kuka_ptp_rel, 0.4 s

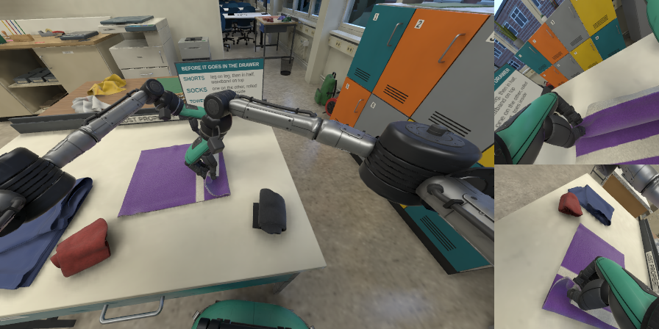R joints 93 2 -84 72 94 -71 -33, 470 156 857, 3 -20 -98, -17 96 -20, 0, tips 19 38 125, 21 52 126, 4 41 122, -13 46 122, -28 49 110. L joints 79 40 -60 60 101 -65 -52, 665 217 855, 5 -9 -99, -49 87 -11, 0, tips 16 -36 124, 21 -52 126, 6 -50 126, -13 -47 122, -28 -49 109. Torso joints 188. Base. Head 6 36. Camera 171 9 1233, 68 8 -73, 10 -100 -2

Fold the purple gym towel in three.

R: PTP_REL {A1 -0.35, A2 -6.32, A3 -1.60, A4 -6.14, A5 -1.38, A6 -0.82, A7 -0.71}
L: PTP_REL {A1 -4.15, A2 2.41, A3 3.48, A4 -0.81, A5 4.37, A6 0.17, A7 -7.89}
